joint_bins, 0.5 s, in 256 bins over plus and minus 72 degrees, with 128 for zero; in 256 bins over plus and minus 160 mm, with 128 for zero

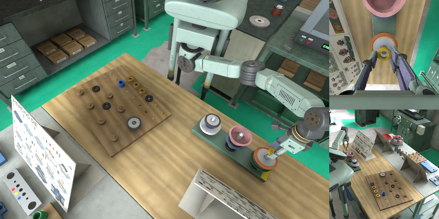R joints -73 111 79 45 82 112 132, 642 477 183, 0 0 -100, -95 31 0, 34. Torso joints 583. Base. Camera 1059 138 835, -54 -17 -82, -37 93 5

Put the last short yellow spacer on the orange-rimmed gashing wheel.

127 126 128 131 128 127 126 46 128 128 128 128
